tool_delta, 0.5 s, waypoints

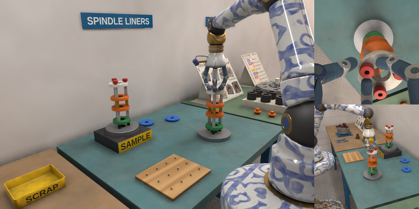R 238 232 974, 0 100 0, 26 0 97, 32, tips 0 -24 147, 21 12 147, -21 12 147. Base. Camera 1289, -1 29 96, 100 4 0

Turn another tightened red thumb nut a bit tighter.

R500500500500500500486t500507500i493496500m507496500
